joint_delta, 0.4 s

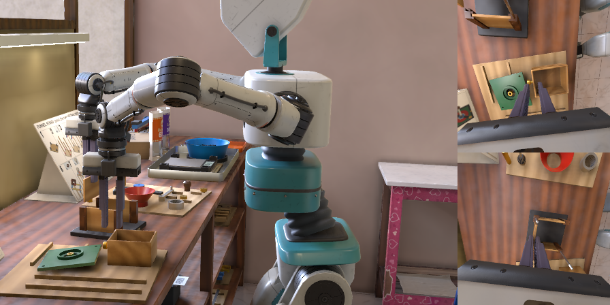R joints 102 9 -104 62 -74 86 -25, 558 -55 148, 0 0 -100, -97 25 0, 4. L joints 114 38 -123 104 -75 69 -36, 456 195 100, 0 0 -100, -100 5 0, 23. Torso joints 322. Base. Camera 180 1709 573, 0 -98 -19, -100 -1 3

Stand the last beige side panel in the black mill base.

R493500497502496493501496 B500500500
